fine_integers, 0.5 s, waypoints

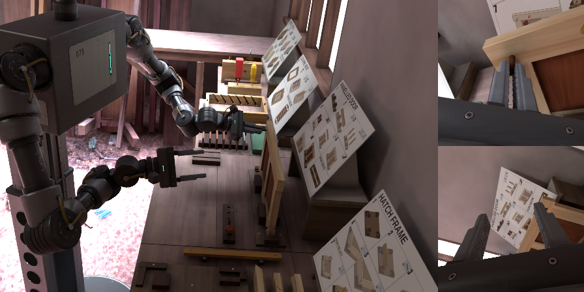R 480 -12 339, 87 48 10, 30 -36 -88, 56. L 513 496 227, 85 48 -21, 29 -76 -58, 7. Base. Camera 878 -1045 1015, -28 83 -49, 93 36 7
47968,-1200,33862,-15278,4649,-12419,5649,51321,49632,22656,-20253,1156,-13694,670,0,0,0

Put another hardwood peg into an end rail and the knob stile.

47970,-1211,33861,-15274,4649,-12419,5649,52568,50041,22653,-20298,1148,-13632,0,19,0,2
